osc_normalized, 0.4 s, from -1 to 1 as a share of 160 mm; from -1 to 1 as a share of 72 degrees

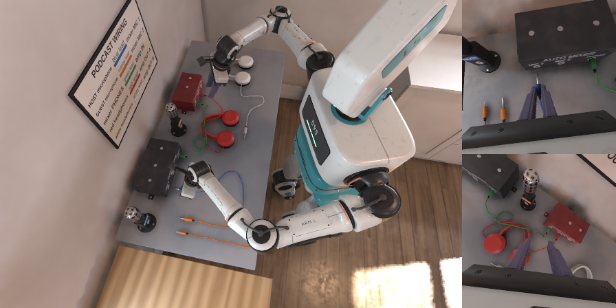R 439 -392 997, 30 -12 -95, 6 -99 15, 45. L 610 -6 842, 37 -13 -92, -33 -94 0, 13. Base. Camera 445 365 1854, -5 -45 -89, -99 15 -1

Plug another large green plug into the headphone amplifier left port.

[0.000, 0.000, 0.000, 0.000, 0.000, 0.000, 0.29, 0.024, -0.013, -0.013, 0.000, 0.000, -0.007, 1.00, 0.000, 0.000, 0.000]
